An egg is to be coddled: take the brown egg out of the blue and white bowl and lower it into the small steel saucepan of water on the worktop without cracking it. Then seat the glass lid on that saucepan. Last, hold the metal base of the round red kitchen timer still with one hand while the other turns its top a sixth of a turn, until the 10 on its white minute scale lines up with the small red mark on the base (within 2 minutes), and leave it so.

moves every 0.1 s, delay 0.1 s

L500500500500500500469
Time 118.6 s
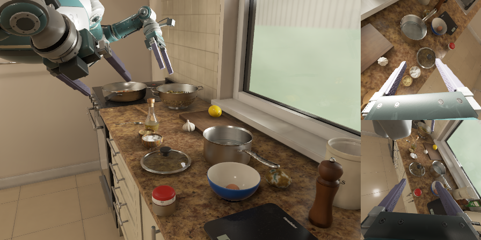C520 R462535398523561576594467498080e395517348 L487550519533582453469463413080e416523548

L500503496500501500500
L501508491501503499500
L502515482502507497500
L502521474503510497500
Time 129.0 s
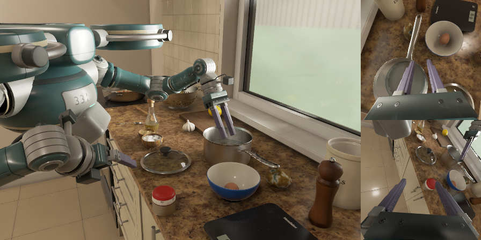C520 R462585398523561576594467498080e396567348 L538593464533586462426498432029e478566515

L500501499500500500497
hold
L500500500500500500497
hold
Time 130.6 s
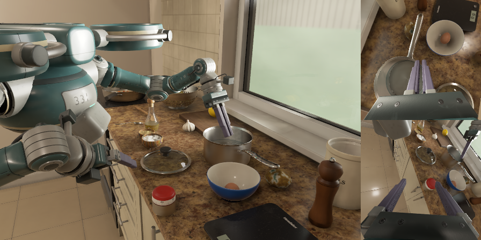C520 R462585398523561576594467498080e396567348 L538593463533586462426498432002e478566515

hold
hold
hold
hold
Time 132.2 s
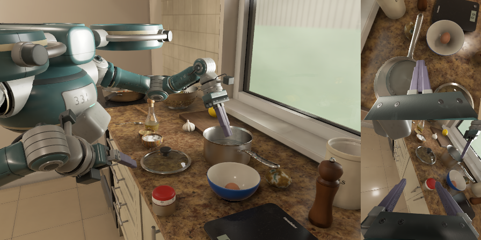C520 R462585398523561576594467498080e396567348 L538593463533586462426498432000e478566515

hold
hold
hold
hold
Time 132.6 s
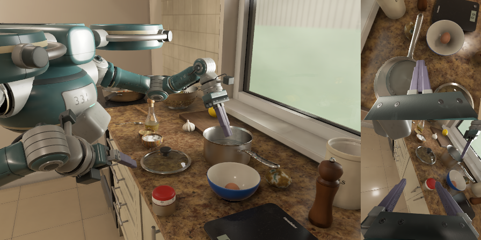C520 R462585398523561576594467498080e396567348 L538593463533586462426498432000e478566515

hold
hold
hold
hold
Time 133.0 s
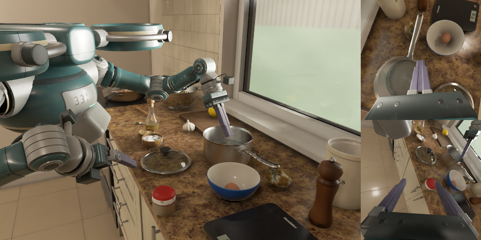C520 R462585398523561576594467498080e396567348 L538593463533586462426498432000e478566515

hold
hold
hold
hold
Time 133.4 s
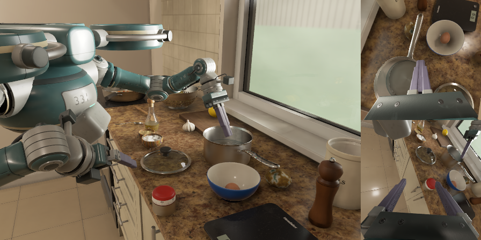C520 R462585398523561576594467498080e396567348 L538593463533586462426498432000e478566515

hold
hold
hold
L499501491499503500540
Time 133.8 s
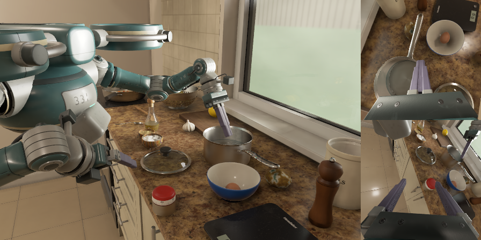C520 R462585398523561576594467498080e396567348 L538593463533586462426498432000e478566515

L498502482498505500540
L498503469497509501540
L497504460495512501540
L497506451494514500538
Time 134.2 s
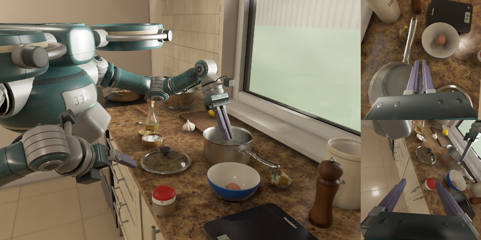C520 R462585398523561576594467498080e396567348 L538594454528585456420495440016e480566508

L496509448493515499500
L496512450493515499500
L496515457494514499500
L497515471495510499500
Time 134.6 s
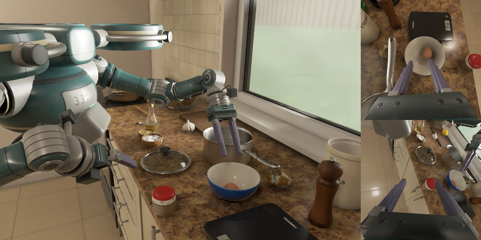C520 R462585398523561576594467498080e396567348 L536598433517580443409491459049e481566495

L499513485496506499500
L500509494498503500500
L500504497
hold
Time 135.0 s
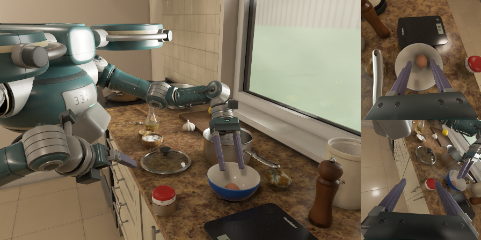C520 R462585398523561576594467498080e396567348 L535603427513578439406489467049e481566492

L501500500500500500500
hold
hold
hold
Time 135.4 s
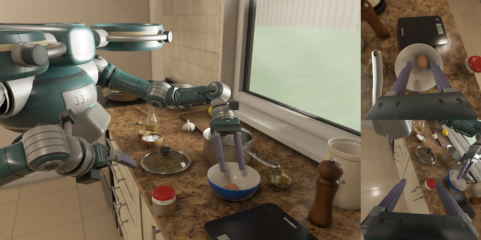C520 R462585398523561576594467498080e396567348 L536603427513578438406489467049e481566492

hold
L500508498500499501500
L499516495500498502500
L499523492500497503500
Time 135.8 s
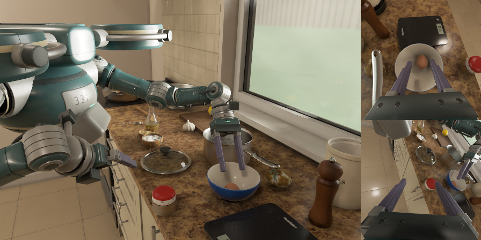C520 R462585398523561576594467498080e396567348 L536605426512578439406488466049e481567490

L500527491501496503500
L500524492
L500518494
L500514495
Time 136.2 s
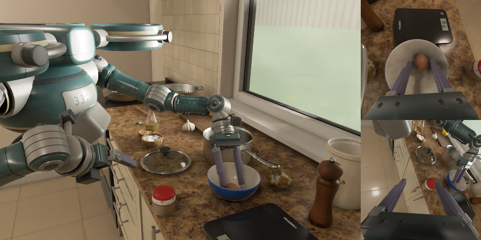C520 R462585398523561576594467498080e396567348 L535615423512579440408486463049e480568486

L500511496
L500506498
L500502499
hold
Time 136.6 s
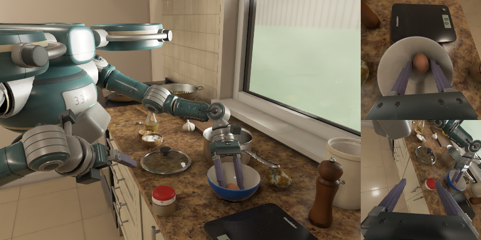C520 R462585398523561576594467498080e396567348 L535619422512579440408486463049e479568484

hold
hold
hold
hold
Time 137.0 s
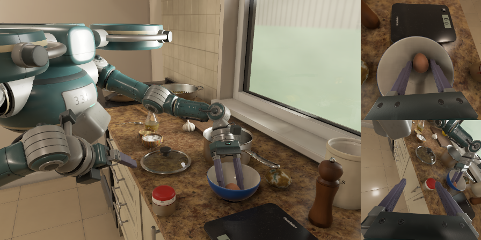C520 R462585398523561576594467498080e396567348 L535619421512579439408485463049e479568484

hold
hold
hold
hold
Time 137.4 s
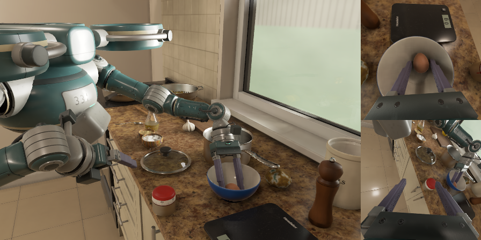C520 R462585398523561576594467498080e396567348 L535619421512579439408485463049e479568484

hold
hold
hold
hold
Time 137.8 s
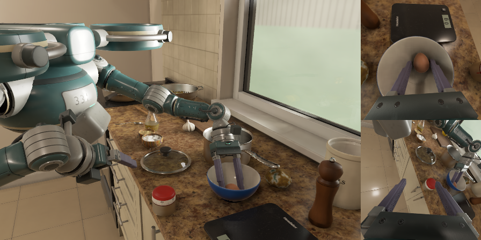C520 R462585398523561576594467498080e396567348 L535619421512579439408485463049e479568484

hold
hold
hold
hold
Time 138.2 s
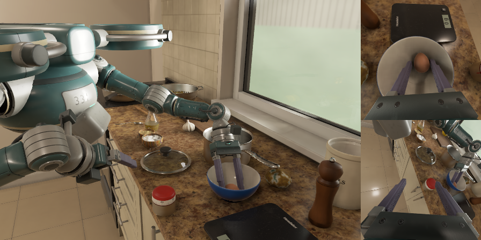C520 R462585398523561576594467498080e396567348 L535619421512579439408485463049e479568484

hold
hold
hold
hold
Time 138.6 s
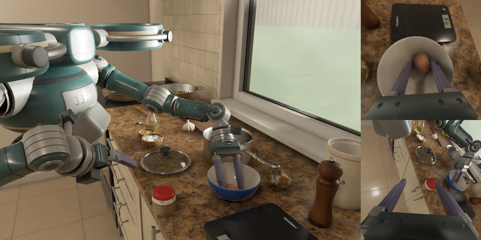C520 R462585398523561576594467498080e396567348 L535619421512579439408485463049e479568484

hold
hold
hold
hold
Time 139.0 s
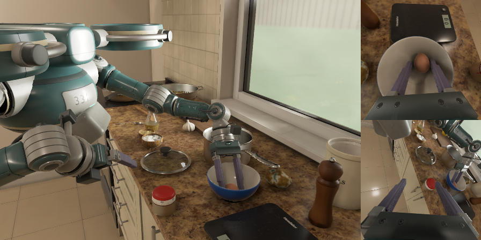C520 R462585398523561576594467498080e396567348 L535619421512579439408485463049e479568484

hold
hold
hold
hold
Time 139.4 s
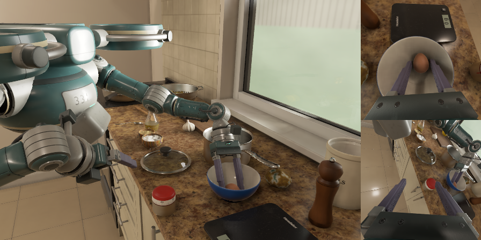C520 R462585398523561576594467498080e396567348 L535619421512579439408485463049e479568484

hold
hold
hold
hold
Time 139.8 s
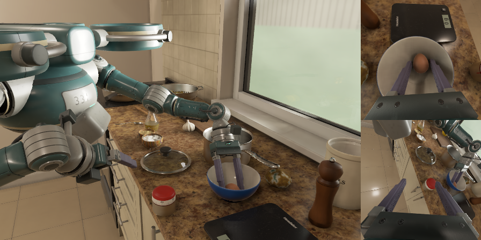C520 R462585398523561576594467498080e396567348 L535619421512579439408485463049e479568484

hold
L500501500500500500497
L500501500500500500496
hold
hold
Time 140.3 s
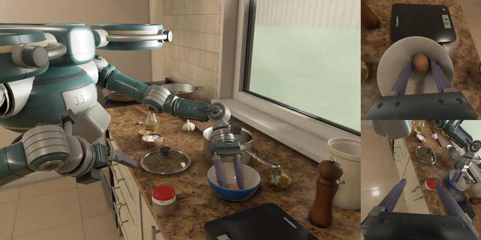C520 R462585398523561576594467498080e396567348 L535619422512579439408485463046e479568484

L500500499500500500497
hold
L500500500500500500497
hold
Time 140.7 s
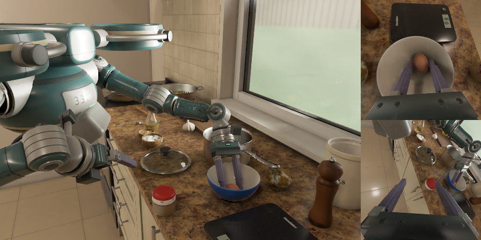C520 R462585398523561576594467498080e396567348 L535619421512579439408485463041e479568483

hold
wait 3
L500495502500499500500
L500490503
L500487503
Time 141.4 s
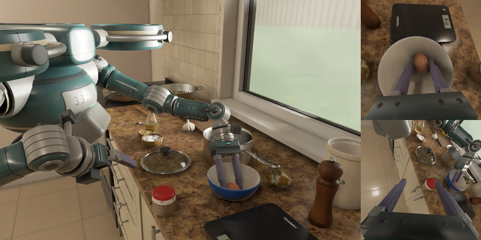C520 R462585398523561576594467498080e396567348 L535617422512579440409485462041e479568485

L501487504
L500487504
L500486504
L500485505
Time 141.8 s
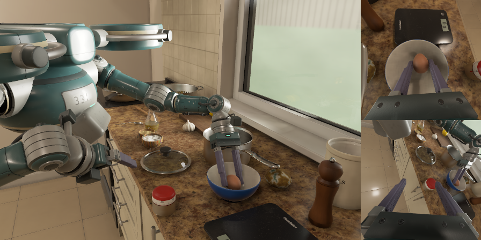C520 R462585398523561576594467498080e396567348 L535611424512579440409485462041e480567488

L501484506501498500500
L501479512502495500500e502500509
L502473519504492501500
L503472532505488501500
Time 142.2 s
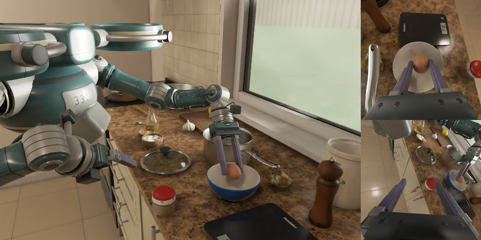C520 R462585398523561576594467498080e395567348 L536603429516581443411486456041e481567492

L504474542506486501500
L504483550506485501500
L505489554505485500500
L504495555505485500500
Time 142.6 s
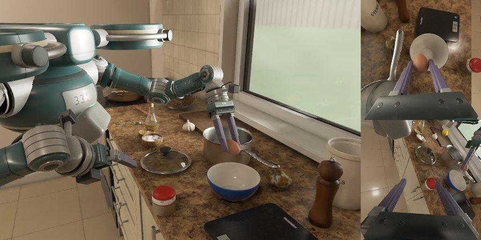C520 R462585398523561576594467498080e395567348 L538594449527585454423490437041e480566506

L504495556505485500500
L505495556505484500500
L505496556504484499500
L504499551504486499500
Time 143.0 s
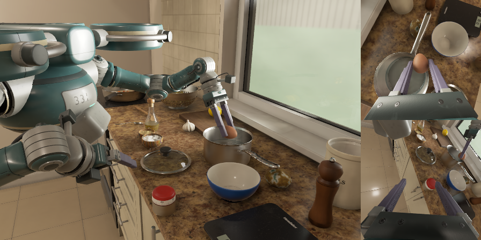C520 R462585398523561576594467498080e396567348 L540592472537587467439495421041e476565519

L503502545504488499500e489501521
L503507529503491499500
L502510515502494499500
L501508506501496499500
